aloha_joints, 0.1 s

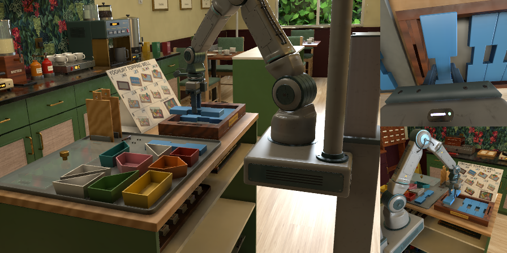R joints 20 26 -5 111 4 43 -29, 485 -190 97, 0 1 -100, 2 -100 -1, 34. Torso joints 536. Base. Camera -136 1302 493, 38 -88 -28, -92 -39 -4
[0.346, 0.455, -0.094, 1.942, 0.069, 0.748, -0.498, 0.31, 0.536, 0.000, 0.000, 0.000]

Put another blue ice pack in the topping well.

[0.410, 0.495, -0.100, 1.876, 0.073, 0.772, -0.565, 0.21, 0.537, 0.000, 0.000, 0.001]
